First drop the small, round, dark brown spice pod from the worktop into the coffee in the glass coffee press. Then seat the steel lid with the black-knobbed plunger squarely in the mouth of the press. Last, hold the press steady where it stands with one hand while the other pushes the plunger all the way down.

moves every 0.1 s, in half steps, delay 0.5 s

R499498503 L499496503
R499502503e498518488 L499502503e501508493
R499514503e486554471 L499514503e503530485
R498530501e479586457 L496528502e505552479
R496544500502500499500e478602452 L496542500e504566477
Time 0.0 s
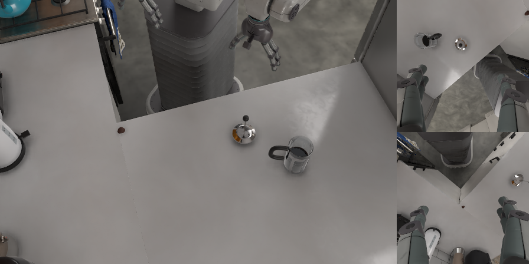C560 R449763513500600500586500449126t500425646i512574647m488574647e382721581 L539765470500600500414500551126t500575645i512426647m488426647e600727539

R496552500e482602455 L497550499502500499500e504572477
R498552501e487594459 L499550503e505574479
R500540504e493578467 L500540504e502566483
R501534506e495568471 L500534504e499560487
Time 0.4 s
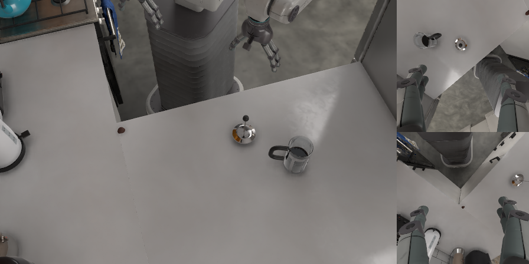C560 R449766513500600500586500449126t500425646i512574647m488574647e381725579 L539768470500600500414500551126t500575645i512426647m488426647e601729538

R500536504e494570472 L500536504e499560485
R497540504e495570471 L498538505e499562485
R499538503e495568471 L499538503e499562485
R499540503e497568470 L499538503e498564483
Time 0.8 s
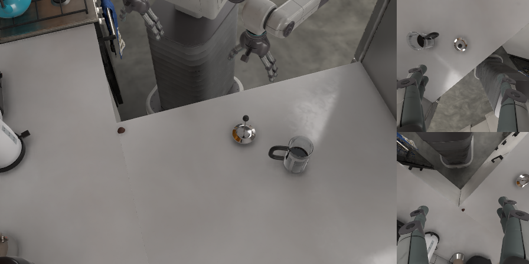C560 R448777512501600501586500449126t500425646i512574647m488574647e376746570 L538779469500600501414500551126t500575645i512426647m488426647e602744533

R500538504e497566470 L500538504e498566483
R500540504e497568470 L501538506e498570483
R501538506e497568470 L501538506e497572481
R501532506e497556474 L501532506e497570481
